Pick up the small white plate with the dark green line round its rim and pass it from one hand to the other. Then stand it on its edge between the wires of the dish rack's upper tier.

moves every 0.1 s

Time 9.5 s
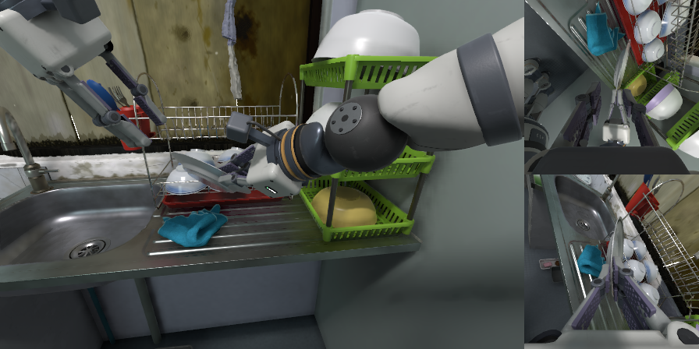C523 R490540333435545561528439574003e570487253 L462517327539586534540451578036e400519282

R491492498495499507500 L502502511502505515500e515481505
R493495498496499506500 L502502509501504512500e511484502
R495496499498499504500e504504503 L501502506501503508500e508487499
R496497499499500503500 L501501505501502506500e505491498
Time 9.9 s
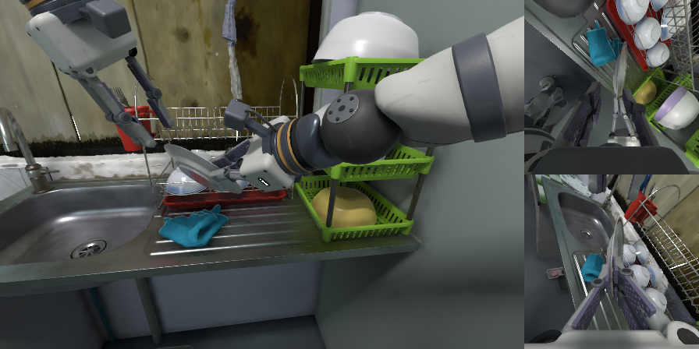C523 R487538333431543558531445578003e572489255 L463518331528590533551457574036e406512283

R497499499498500503500 L500502504501502505500e505495501
R497496499499499503500 L501499502501502504500e504492498
L501500501
R499500500500500501500
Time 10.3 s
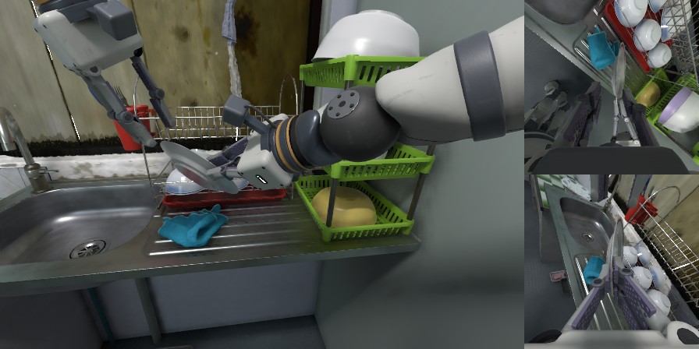C523 R486537332429542557532448579003e573490256 L463518332524591533555459573036e407509283

R500500500
hold
hold
hold
hold
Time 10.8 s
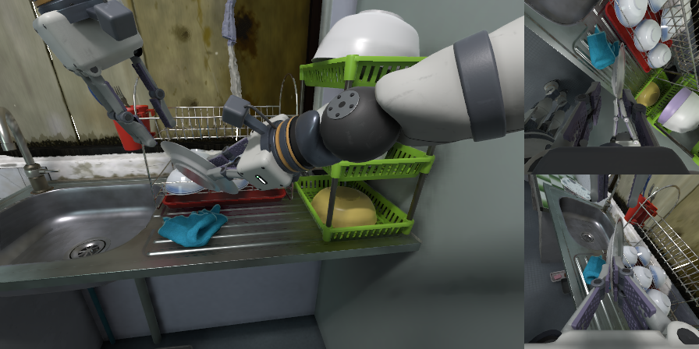C523 R486537332430543557532448579003e573490256 L463518332524591533555459573036e407509283

L502507504
L504513509500499500500
L506517511
L506517510
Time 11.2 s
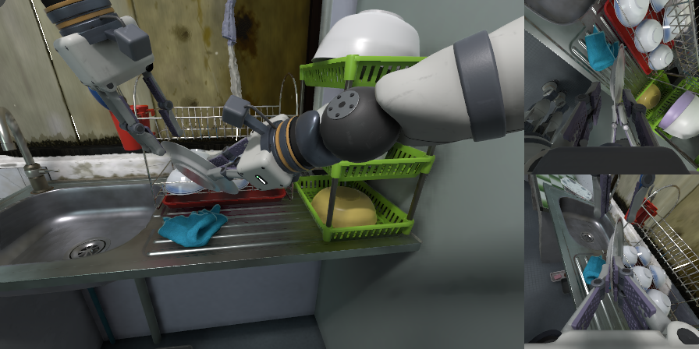C523 R486537332430543557532448579003e573490255 L465523335524591533554459574036e407511284

L506515509
L505512508
L503508505
hold
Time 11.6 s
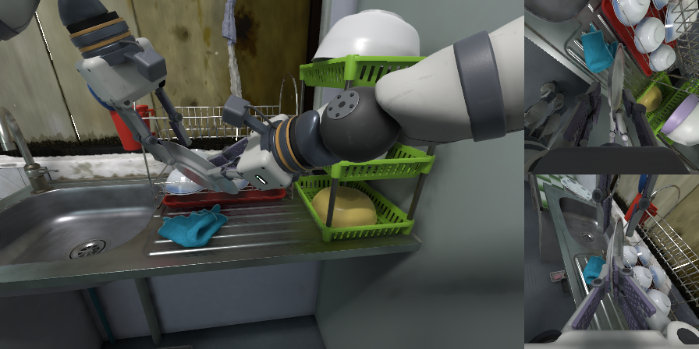C523 R486537332430543557532448579003e573490255 L466528338524591533554459574036e407513285

L500500500
L500499500500500500464
hold
hold
hold
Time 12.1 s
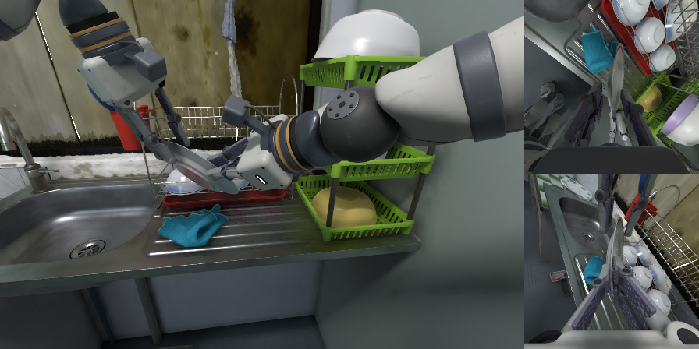C523 R486537332430543557532448579003e573490256 L466527338524591533554459574020e408513285

hold
hold
hold
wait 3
R499500500500500501530
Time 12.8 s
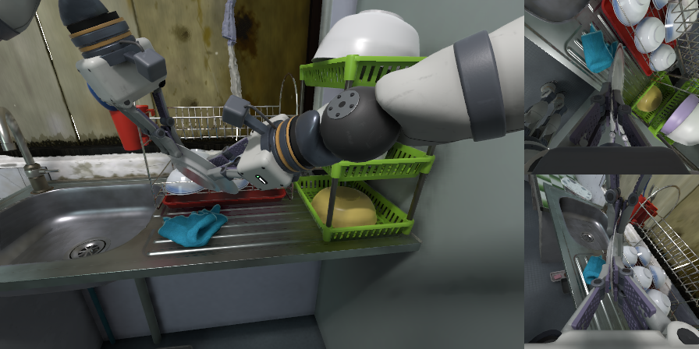C523 R486537332430543557532448579003e573490256 L466527338524591533554460573002e408512285

hold
L501500500
hold
hold
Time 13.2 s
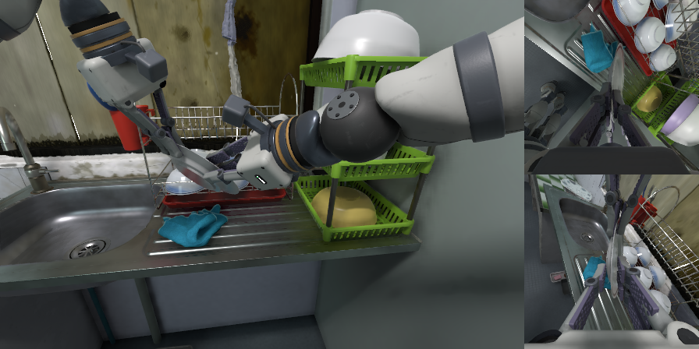C523 R486537332429542557532448579030e573490256 L466528338524591533554460574002e408512285

hold
hold
hold
R503499497
R506498491
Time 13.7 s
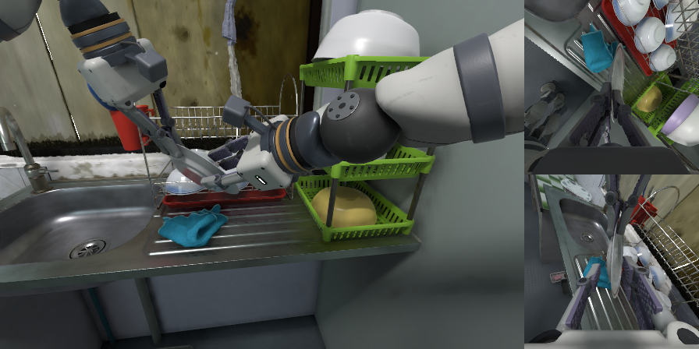C523 R486537332429542557533448579036e573490256 L466528338524591533554460574002e408513285

R509499483 L500494500501500501500
R510503475 L500485499503501503500
R507511472 L500473500505502507500
R502520472 L500461503508503510500
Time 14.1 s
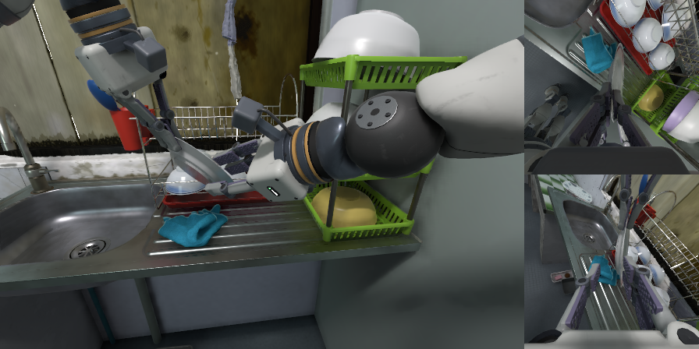C523 R489536325429540558534447578037e578488251 L467525337521592533558461572002e411509285

R499528473498499498500 L499450509511501511500
R497519483 L499451509510504514500
R497513490 L499453512511505515500
L498456515511505516500
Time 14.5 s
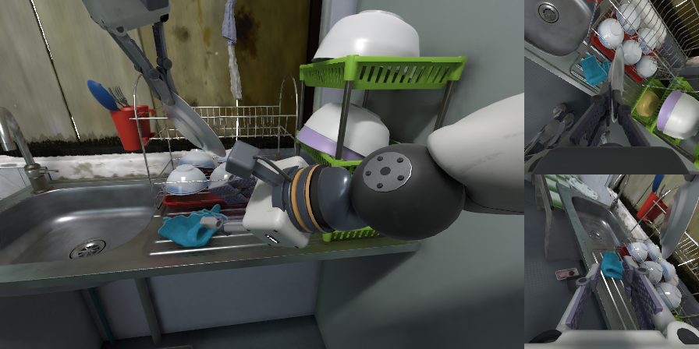C523 R489546316430542558533447578036e579488251 L466504341505589545569465563002e423497283

R499501499 L497461518511504516500
L497464521512505516500
L496468524512505516500
L495472527511505516500
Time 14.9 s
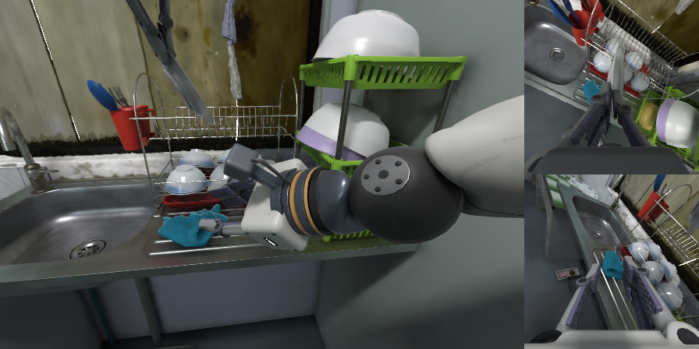C523 R489546316430542557533448579036e579488251 L465491348492583555579472554002e437489281

L495477530511505516500
L495480533511505517500
L494485535511505517500
L493490537511506517500
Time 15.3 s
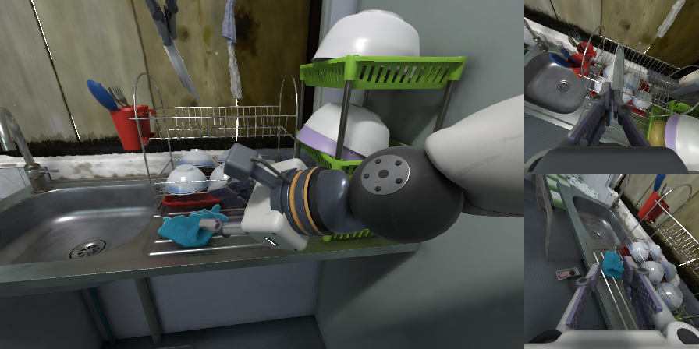C523 R489546316430542557533448579036e579488251 L462482362477570568588485545002e449488282

L492496540511506516500
L492503544510506516500
L492514545509505516500e495517519
L492525544507505515500
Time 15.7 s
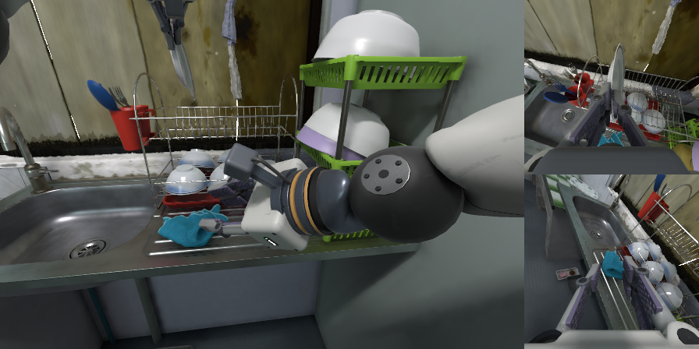C523 R489546316430542557533448579036e579488251 L459483378469554578593500537002e451493287

L493532537505505512500
L494535526502504508500
L497532515
L499526508499501502500
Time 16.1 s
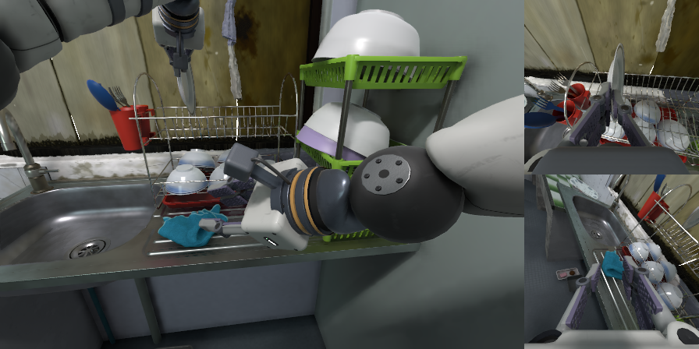C523 R489546316430542557533447579036e579488251 L457496390467547582594510532002e444499292

L500516503
L500507501
hold
hold
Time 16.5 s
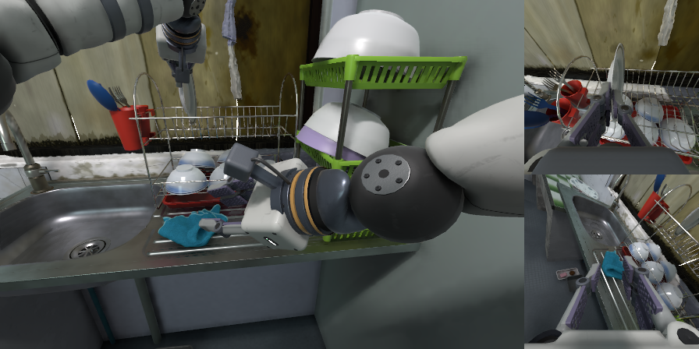C523 R489546316430542557533448579036e579488251 L457500391467548581594512532002e442501293

hold
hold
L501506499501499501500
L502514499501499502500
L503519500500499503500e492507504
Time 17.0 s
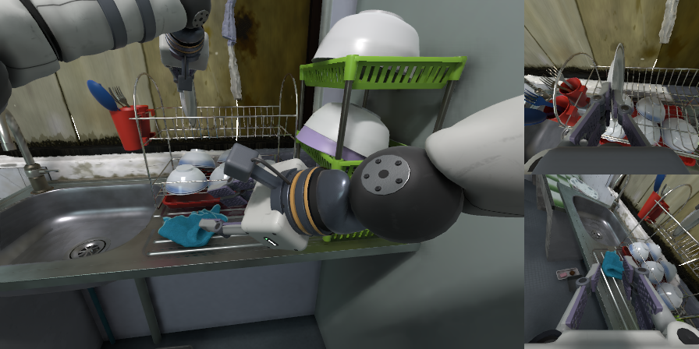C523 R489546316430542557533448579036e579488251 L457504391465546581594513533002e440501293

L505519500500500503500
L505516500500500502500
R500500500 L504511500500500501500
L502509500500500501500
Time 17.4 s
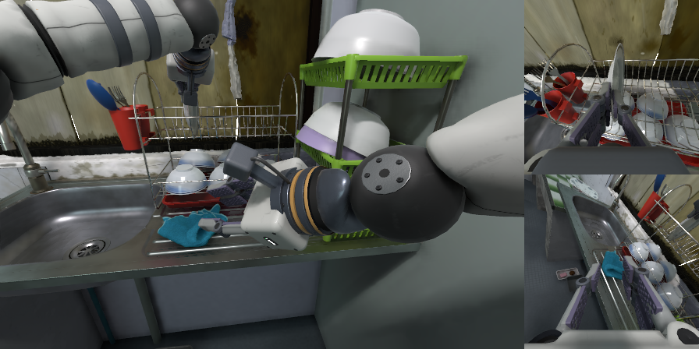C523 R489546316430542557533448579036e579488251 L459510391464546581593516533002e439503294

L502509500500500501500
hold
hold
R500500500 L500503500
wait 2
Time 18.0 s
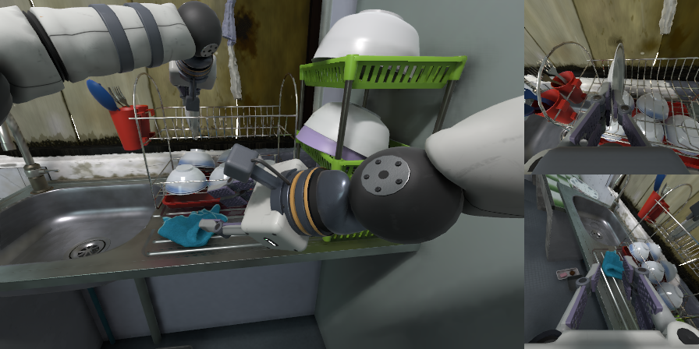C523 R489546316430542557533448579036e579488251 L459511391463544582593516533002e438504294

L500503500498500500536
hold
hold
hold
L500500499
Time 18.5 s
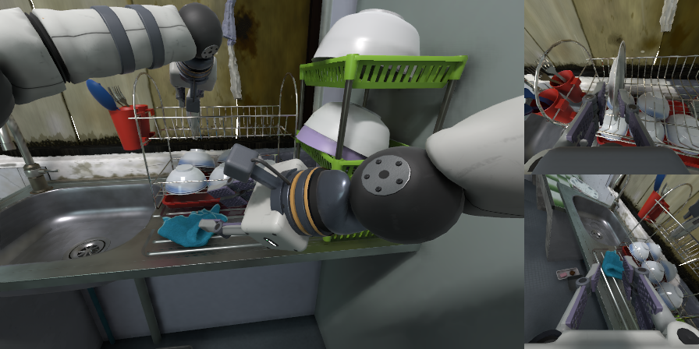C523 R489546316430542557533448579036e579488251 L459512391463545581593516533020e438504294

hold
hold
hold
L500498496
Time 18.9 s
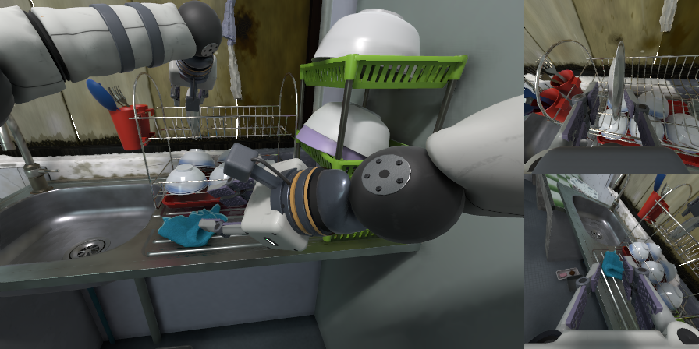C523 R489546316430542557533448579036e579488251 L459512390463546581593516533042e438504294

L501495487
L503490476
L504486467
L505484462e485488486
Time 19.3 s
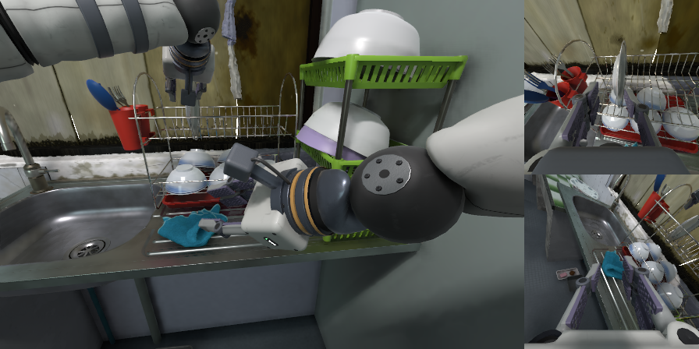C523 R489546316429542557533448579036e579488251 L461508380463545581593516533042e434500291

L505484460e486489486
L504486465
L503492473
L502493483
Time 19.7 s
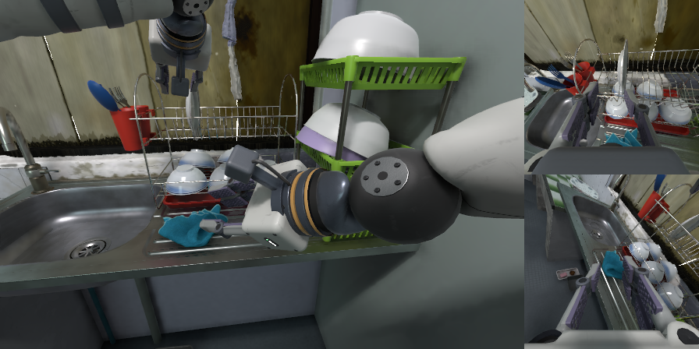C523 R489546316429542557533448579036e579489252 L463503367464545581593516533042e429496286

hold
L500499498
hold
hold
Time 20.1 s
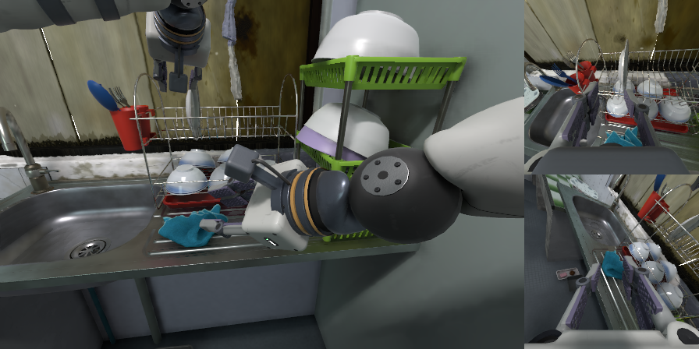C523 R489546316430542557533448579036e579489252 L463502366463546581593516533042e429495285

hold
hold
hold
hold
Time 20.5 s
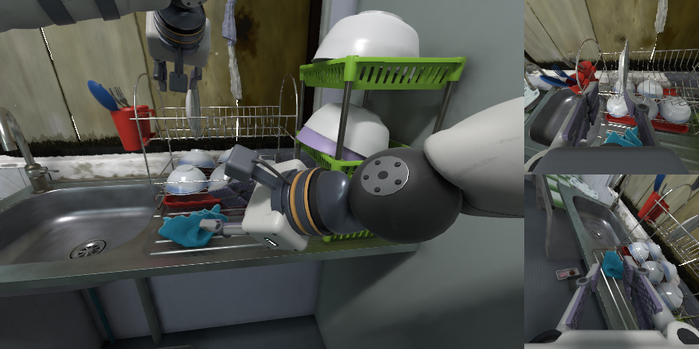C523 R489546316430542557533448579036e579489252 L463502366463546581593516533042e429495285

hold
hold
hold
hold
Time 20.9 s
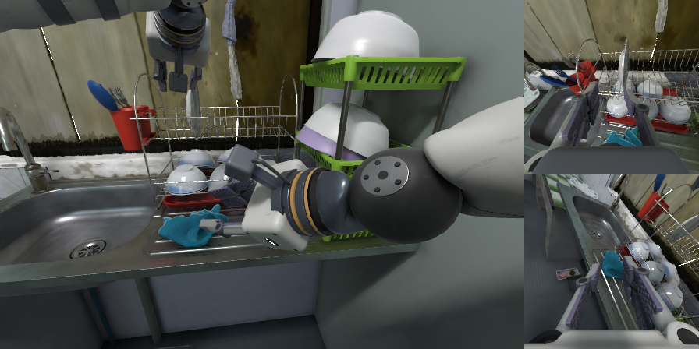C523 R489546316430542557533448579036e579489252 L463502366463546581593516533042e429495285

done
